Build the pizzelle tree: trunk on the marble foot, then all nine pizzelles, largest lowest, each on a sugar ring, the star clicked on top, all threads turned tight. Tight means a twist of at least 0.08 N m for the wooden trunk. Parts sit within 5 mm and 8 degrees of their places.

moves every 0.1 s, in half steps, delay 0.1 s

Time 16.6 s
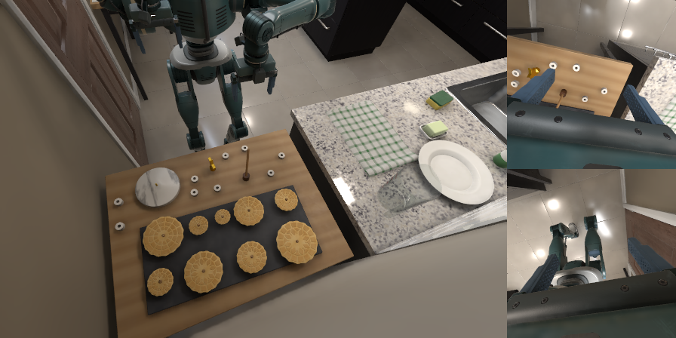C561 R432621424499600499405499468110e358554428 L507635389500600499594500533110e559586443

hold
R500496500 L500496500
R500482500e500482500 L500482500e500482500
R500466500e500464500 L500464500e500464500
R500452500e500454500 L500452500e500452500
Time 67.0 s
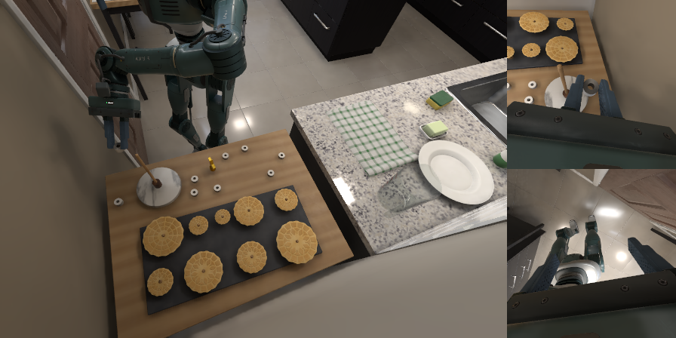C561 R378599446499600500412499548110e331532503 L418631333497564423400500504024e491579361

L549496489
L523502490
hold
hold
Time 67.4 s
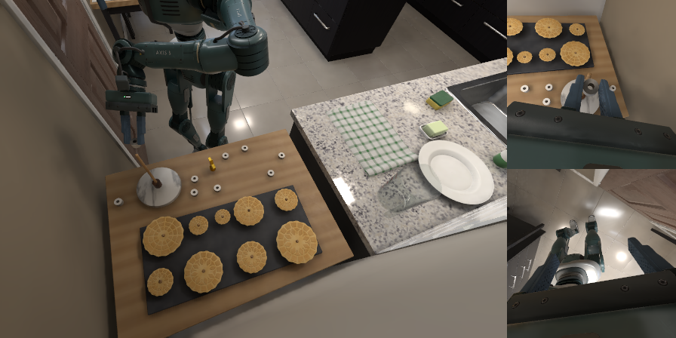C561 R378599446499600500412499548110e331532503 L428628333498564423400500503024e502577363

hold
L502502480
L502502462
L502502462
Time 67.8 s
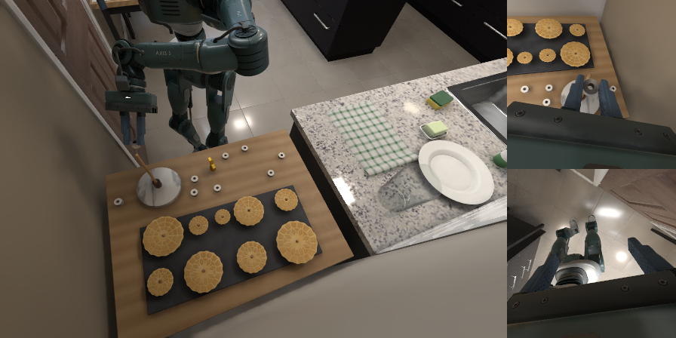C561 R378599446499600500412499548110e331532503 L428628332498564423400500503024e502577363

L500504476
L501514490
L500528496
L500552498
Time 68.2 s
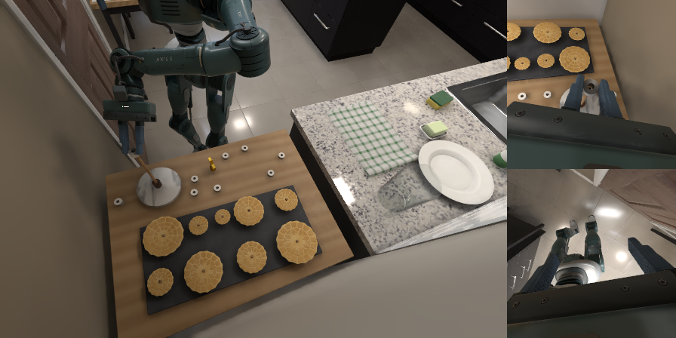C561 R378599446499600500412499548110e331532503 L429629326498564423400501503024e503578363

L500574500
L500592500e484540494
L500602500e482540496
L502606500
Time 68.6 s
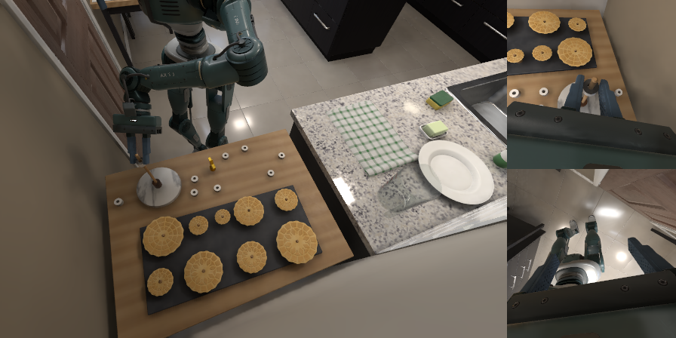C561 R378599446499600500412499548110e331532503 L429643326498564423400500503024e501585362

L502606500
L502594500
L502578500
L500552500
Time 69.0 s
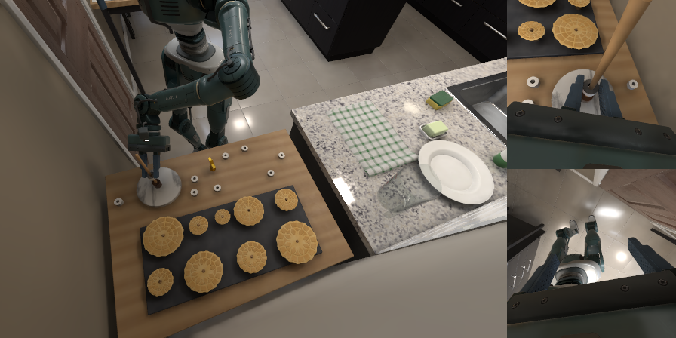C561 R378599446499600500412499548110e332533503 L429665326498564423400500503024e497595362

L500530500500500500510
L500512500
hold
hold
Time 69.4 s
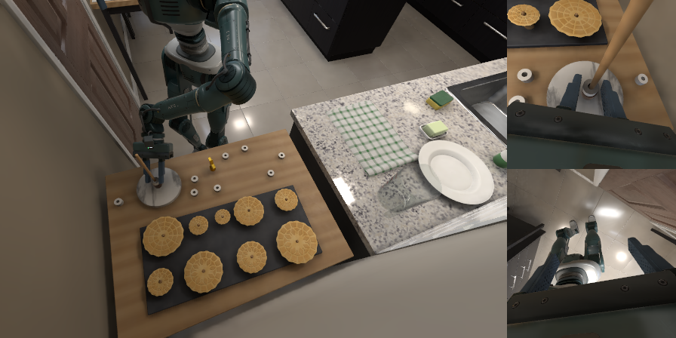C561 R378599446499600500412499548110e331533503 L429673326497564423400500503034e495600362

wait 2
L502490524
L503478549500498500540
L515466554495490508540
L530462541490482515537
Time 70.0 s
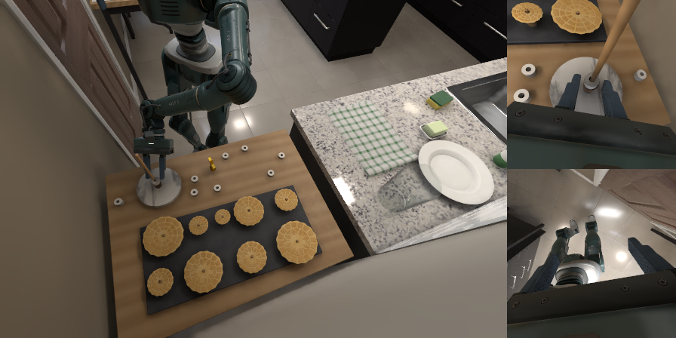C561 R378599446499600500412499548110e331533503 L429670331498564423400500503039e495599362

L552466521490476521500e540496506
L566472501488472523500e554492507
L576478488487472525500
L574484483487472525500
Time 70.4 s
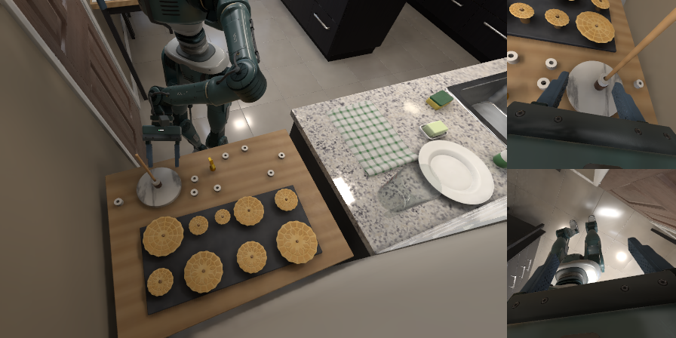C561 R378599446499600500412499548110e331532503 L439663336502558419402486487074e503598363

L577488478487472525500
L575490475488472523500
L573492473488474523500
L575494471488472523500
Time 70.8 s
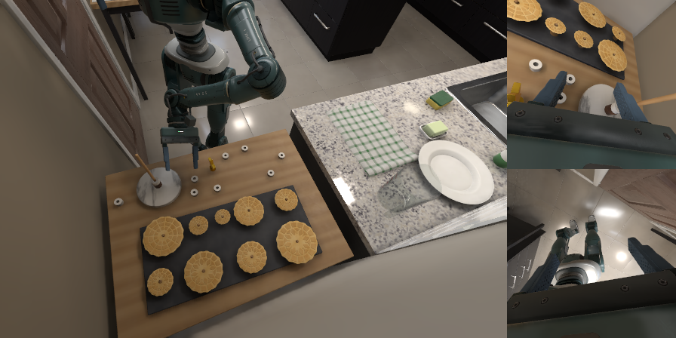C561 R378599446499600500412499548110e331533503 L454660332508552415410466471076e516599367

L575494469488472523500
L573494469488472523500e544492523
L573496469487474525500e538488522
L571498469487474525500e538494524
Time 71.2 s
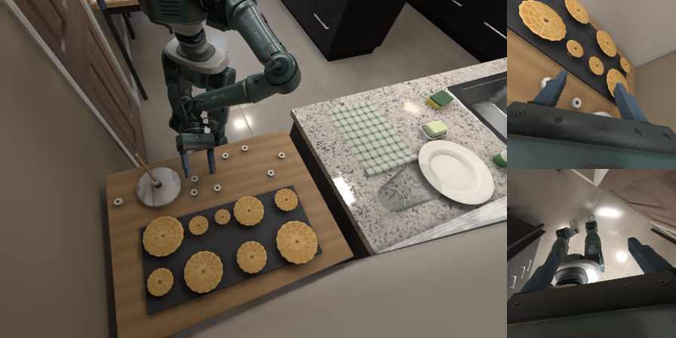C561 R378599446499600500412499548110e331532503 L470659325517547413425449458076e527598373

L573500469488472523500e534500524
L574500467488472523500e530496521
L574500467487472525500
L572502467487474525500
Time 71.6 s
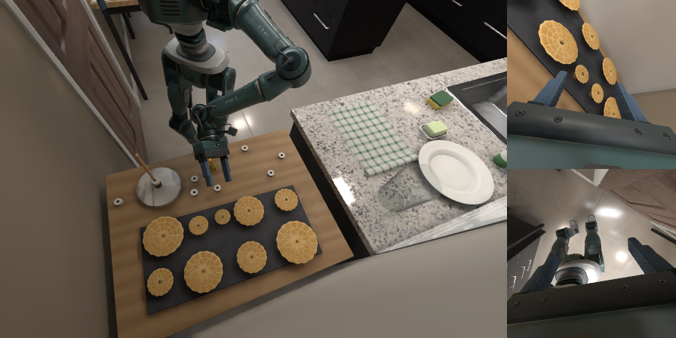C561 R378599446499600500412499548110e331532503 L485659319527543414445433450076e534597377

L572504467488472523500
L572504467488472523500
L570504467487472525500
L570506467487474525500
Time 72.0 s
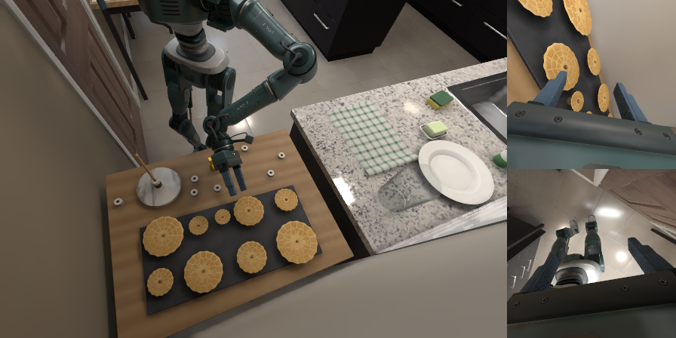C561 R378599446499600500412499548110e331532503 L500659312536540416468421448076e539597381

L570510467487474525500
L570510467488474523500
L568512467488472523500
L568516467487472525500
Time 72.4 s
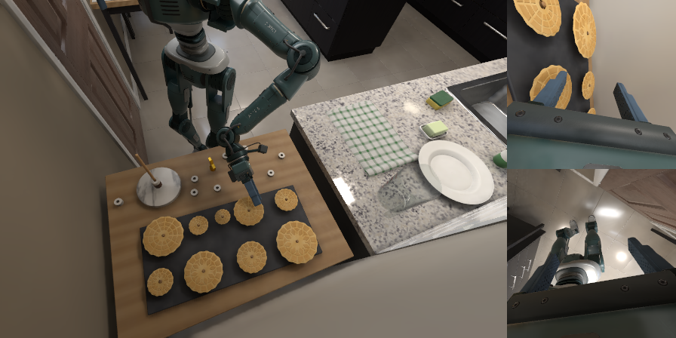C561 R378599446499600500412499548110e331532503 L514661304545540420493413452076e541597383

L564520466487474525500e493502493
L562524466490474523500
L545526470490478519500
L530526481492482515500
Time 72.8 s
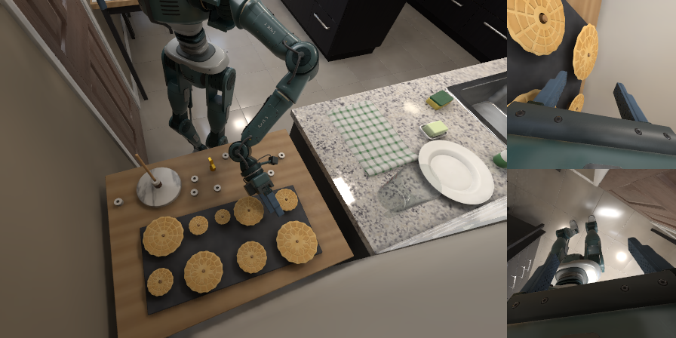C561 R378599446499600500412499548110e331532503 L528665297553542426517410461076e540597382

L515516491495490510500
hold
L500500500
hold
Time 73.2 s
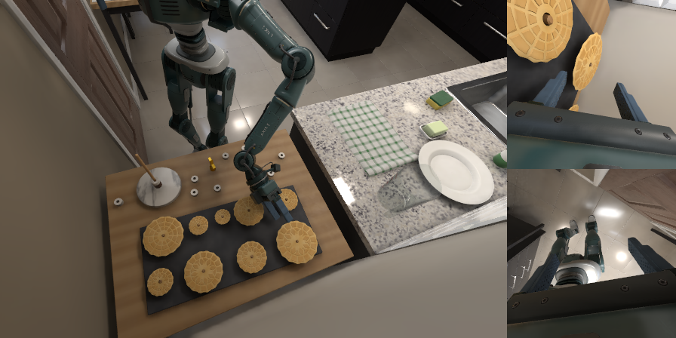C561 R378599446499600500412499548110e331532503 L532669294556543429527410466076e538599381

L502502496
L516512480
L530522463
L528520467
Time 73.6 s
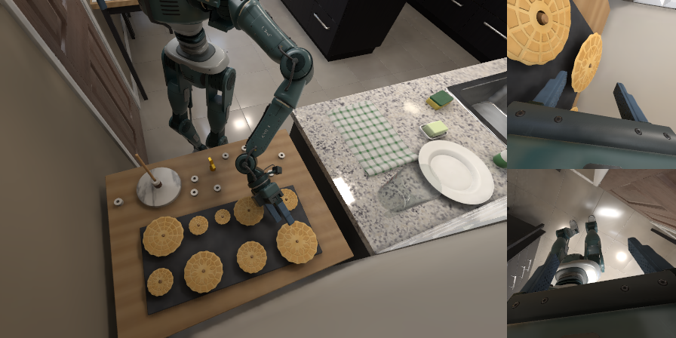C561 R378599446499600500412499548110e331532503 L535670291556543429527410466076e537600380

L516512482500500500460
L507504493500500500460
L502502498500500500460
L500500498500502500460
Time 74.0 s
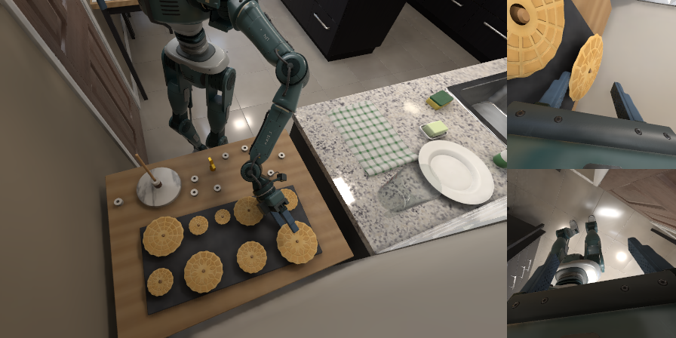C561 R378599446499600500412499548110e331532503 L538673287556543429527410466061e534602379

L500500500500500500460
L502500500500500500460
L500500500500500500461
hold
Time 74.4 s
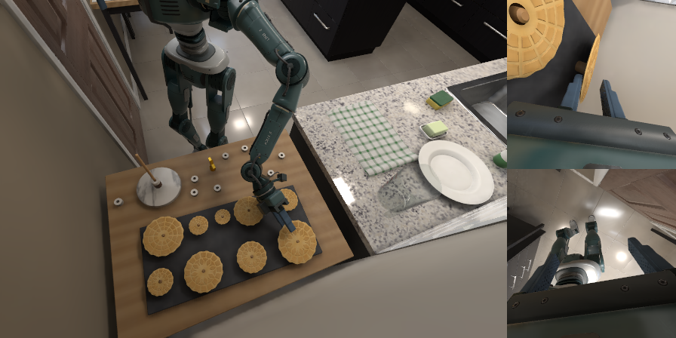C561 R378599446499600500412499548110e331532503 L538673287556544429527410466025e534602379

hold
hold
hold
L505480492
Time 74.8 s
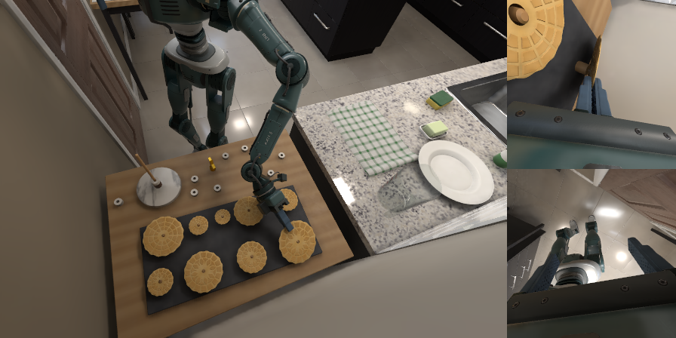C561 R378599446499600500412499548110e331532503 L538673287556544429527410466003e534602379

L505458488500502500500
L482444500496510500500
L448440519492518499500
L425438531488524497500
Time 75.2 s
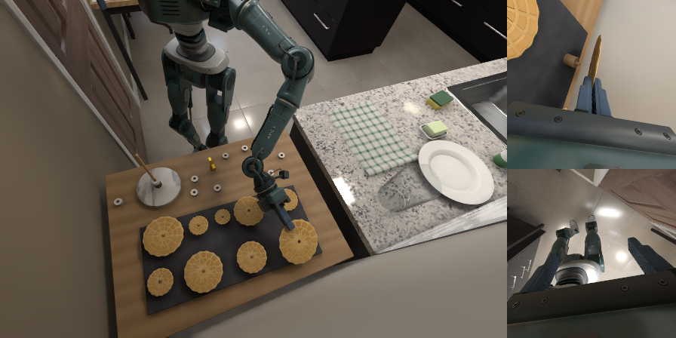C561 R378599446499600500412499548110e331532503 L535665287552542426525409466003e537599380

L414440535488526497500
L407446541488526499500
L405448543486526499500
L405452543486528497500e511486509
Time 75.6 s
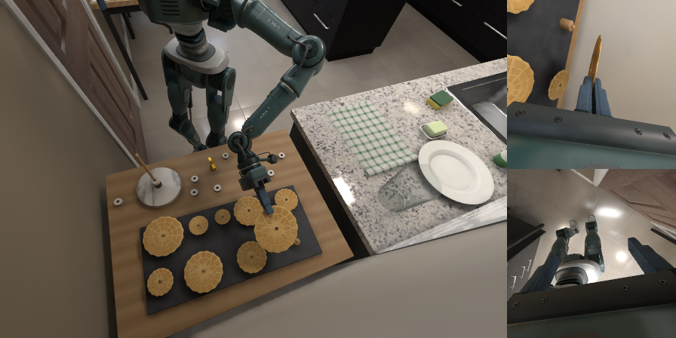C561 R378599446499600500412499548110e331532503 L517652295538535414518406470003e544595386

L403454544488528497500
L401458544488528499500
L401462546488526499500
L399464548486526497500
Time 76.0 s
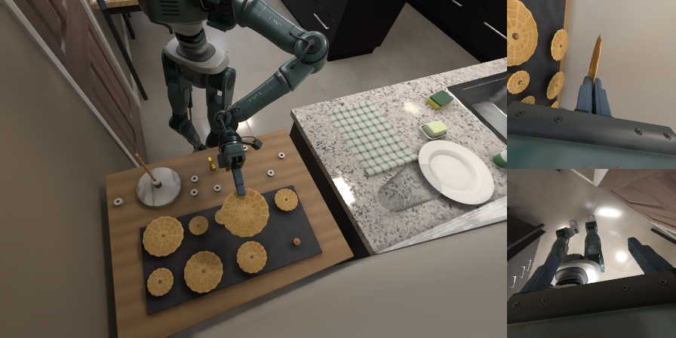C561 R378599446499600500412499548110e331532503 L497642305520526406511404475003e545593387

L396462550486528497500
L396466550488528499500
L398468550488528499500e476506477
L396470550488528497500
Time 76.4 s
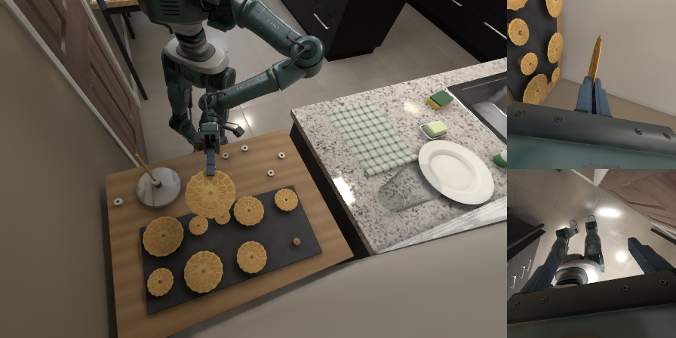C561 R378599446499600500412499548110e331532503 L476635316502517402506402483003e543595385

L396472552488528497500
L396476554488528499500
L396478554486526499500e453520465
L394484556486528499500e442518462
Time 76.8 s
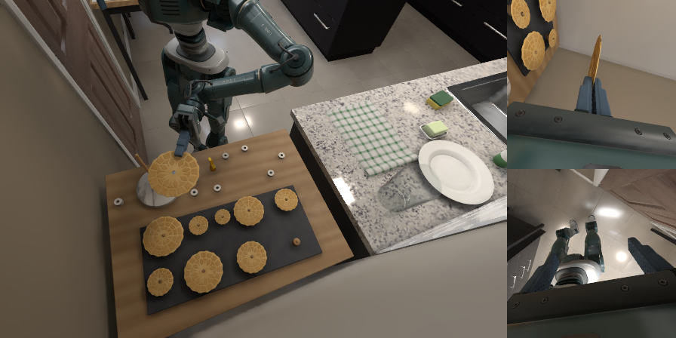C561 R378599446499600500412499548110e331532503 L454629327482509402502400491003e536597379

L396490554488526499500
L417504544490522499500
L440516532492518499500
L470516517
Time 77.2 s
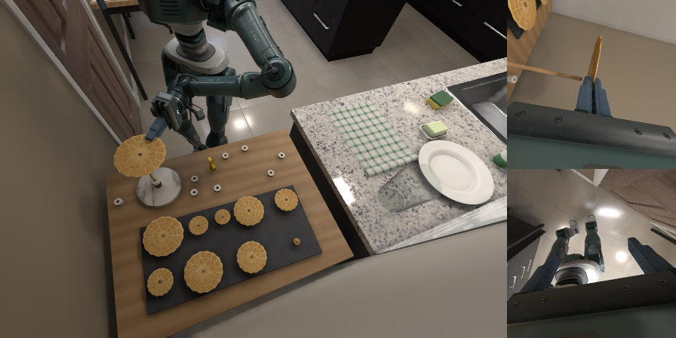C561 R378599446499600500412499548110e331532503 L435628337466501406500400499003e524602372

L489506505498504500500
hold
hold
L500500498
L498504498
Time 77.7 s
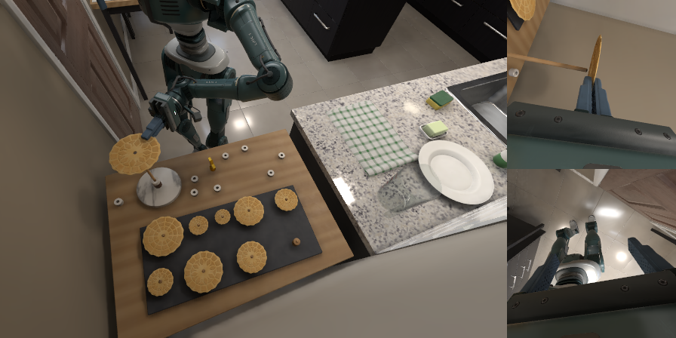C561 R378599446499600500412499548110e331532503 L433629339463500407500400500003e521604371

L498514498
L498528500
L500548500502500498500
L500566500e484522498
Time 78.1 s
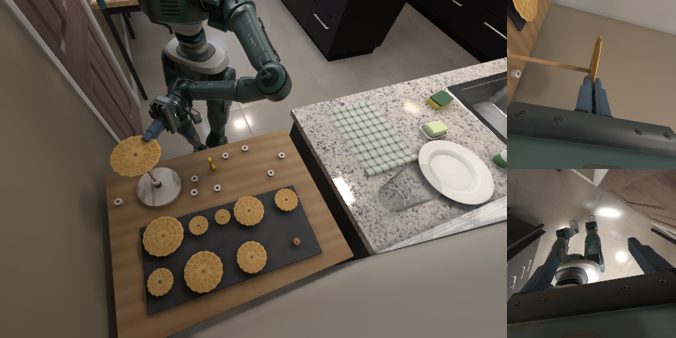C561 R378599446499600500412499548110e331532503 L432632338463500407500400500003e521606371

L502580500504500498500e480526500
L500590500506500499500e480532502
L502594500506500497500e479538506
L502592500506500497500e477538506
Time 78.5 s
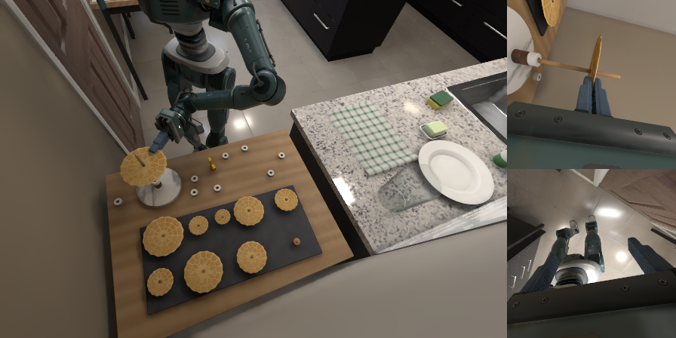C561 R378599446499600500412499548110e331532503 L433648338463503407499400498003e517611371

L502582500e477534506
L500570500504500498500
L500546500
L500528500502500498518
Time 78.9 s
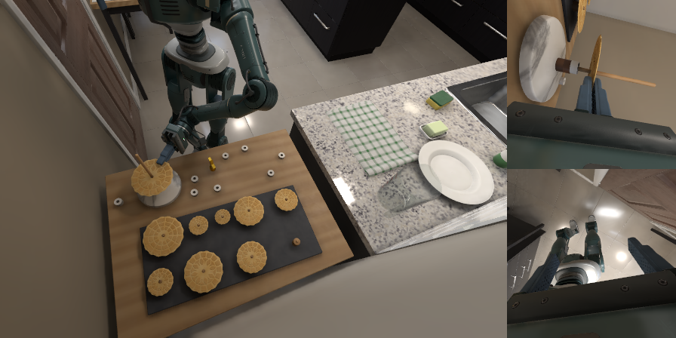C561 R378599446499600500412499548110e331532503 L433665338463506407498400494003e512619372

L500512500
hold
L500500500
hold
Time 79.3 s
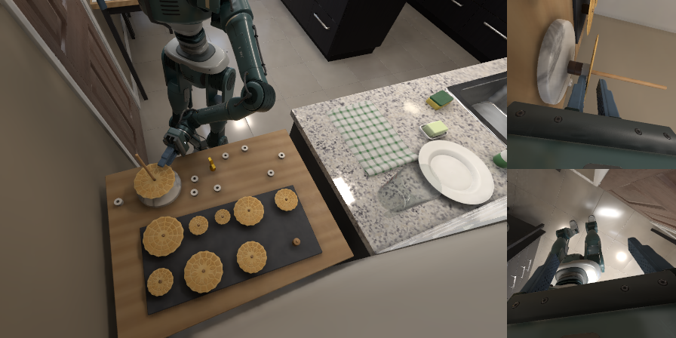C561 R378599446499600500412499548110e331532503 L433669338463507407497400494021e511620373

hold
L510500523
L518498544500500500521
L516486544501500492500
L505472527504502482500
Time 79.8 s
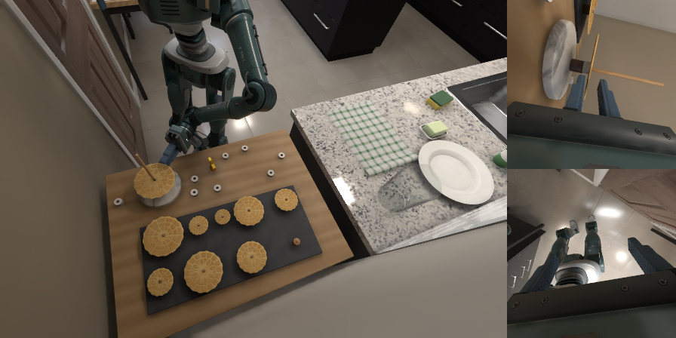C561 R378599446499600500412499548110e331532503 L434669343463507407497400493026e513621374

L489458513507504473500e506464484
L475454506507504467500e494462479
L460460498508504465500e476468475
L449472491508504465500e460476476
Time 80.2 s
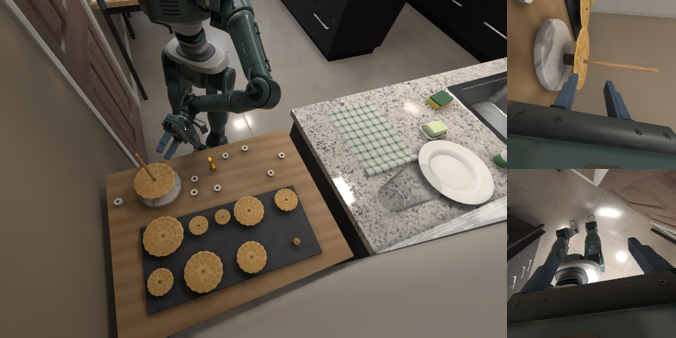C561 R378599446499600500412499548110e331532503 L433661347463518409479403490042e514615372

L441484484508504465500e448478475
L440494482508504465500
L440504480508504463500
L442510476508504463500
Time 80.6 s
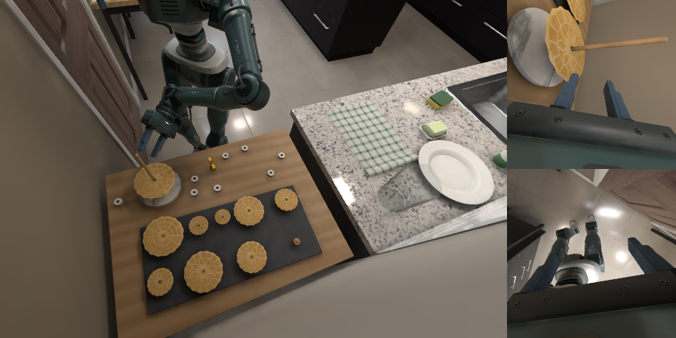C561 R378599446499600500412499548110e331532503 L422658344467532411454412486042e504611367

L446514474508504465500
L447516472510504465500
L448522473510506465500
L451522469508506465500
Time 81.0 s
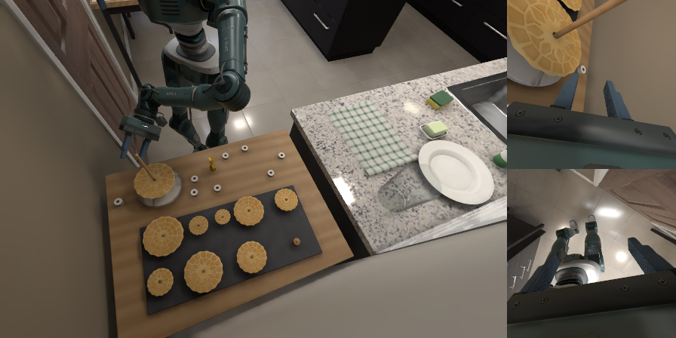C561 R378599446499600500412499548110e331532503 L410661338475545414431429483042e490609364

L455526467508504465500
L457526464508504465500e429490505
L462530462510504465500e433490507
L468530459510504465500
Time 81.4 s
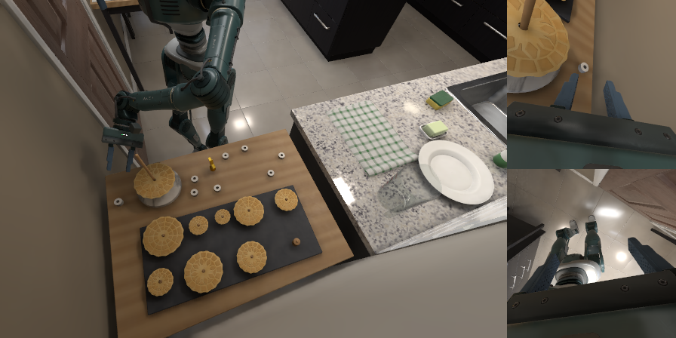C561 R378599446499600500412499548110e331532503 L400666331485554417415451483042e476607364

L476532455508506463500
L485532452508506463500
L499532448508504465500
L511530449507504467500
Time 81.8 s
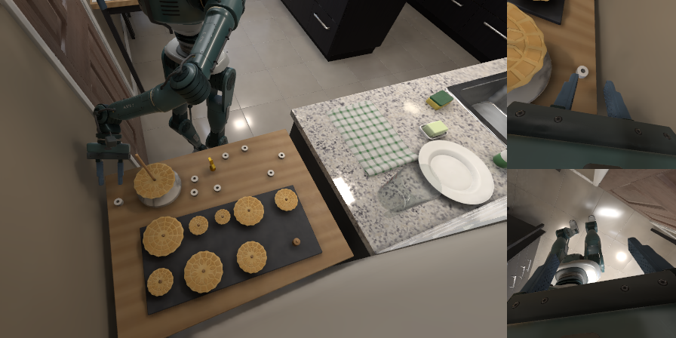C561 R378599446499600500412499548110e332532503 L395673322498562421404477484042e463607367

L521524456507504471500
L521514468504504478500
L514506483501502488500
hold
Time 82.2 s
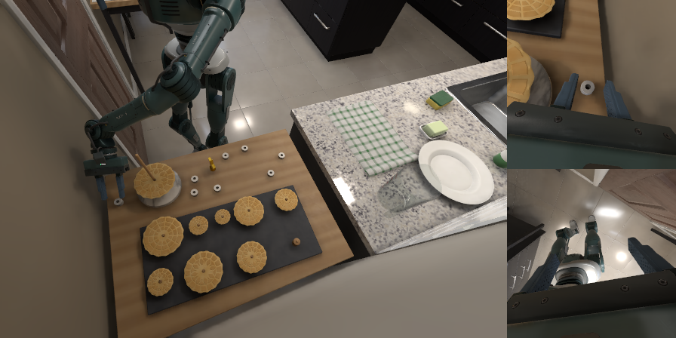C561 R378599446499600500412499548110e332532503 L398678313510564424401498485042e457608370

L500500500500500498500
hold
hold
hold
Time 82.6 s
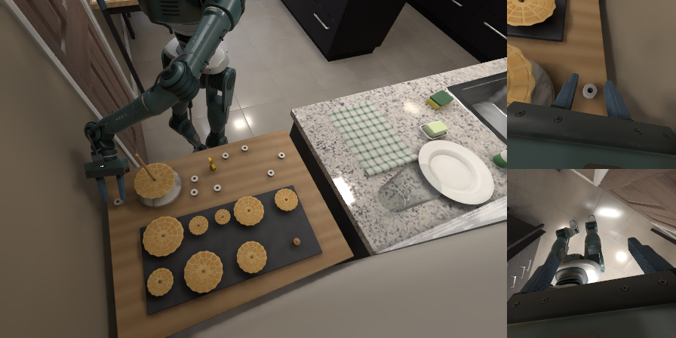C561 R378599446499600500412499548110e331532503 L398678312511564424401501486042e457609371

hold
hold
L500502500
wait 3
L498518500
